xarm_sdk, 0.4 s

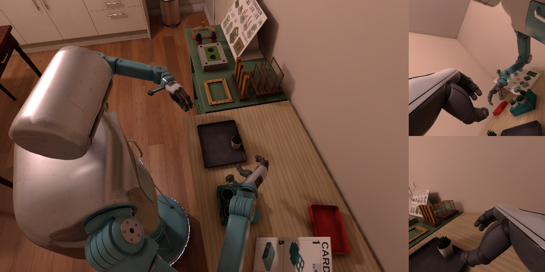R 520 -109 145, 15 80 -58, 99 -8 14, 62, tips 15 8 124, 21 85 125, 4 86 125. L 391 204 203, 21 -79 -58, -15 56 -82, 30, tips 15 -25 124, 21 -69 126, 4 -69 125. Base. Camera 220 -385 917, 21 50 -84, 91 -42 -2
right.set_servo_cartesian([519.7, -109.1, 145.0, 166.2, -53.3, 96.6])
right.set_gripper_position(550)
right.move_thumb(15.0, 8.4, 124.3)
right.move_index(21.4, 85.4, 125.2)
right.move_middle(4.2, 85.6, 125.0)
left.set_servo_cartesian([391.5, 204.2, 203.3, -125.2, -0.1, -164.7])
left.set_gripper_position(262)
left.move_thumb(14.9, -24.8, 124.0)
left.move_index(21.2, -69.5, 125.7)
left.move_middle(4.2, -69.2, 125.3)
base.move(0.0, 0.0, 0.0)

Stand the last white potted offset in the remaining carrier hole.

right.set_servo_cartesian([523.8, -46.6, 129.5, 166.0, -53.4, 79.3])
right.set_gripper_position(552)
right.move_thumb(15.1, 8.0, 124.3)
right.move_index(20.6, 85.4, 125.1)
right.move_middle(4.2, 85.8, 125.0)
left.set_servo_cartesian([391.4, 204.4, 203.3, -125.2, -0.1, -164.7])
left.set_gripper_position(264)
left.move_thumb(15.0, -24.4, 124.1)
left.move_middle(4.2, -69.3, 125.2)
base.move(-0.1, 0.0, 0.0)
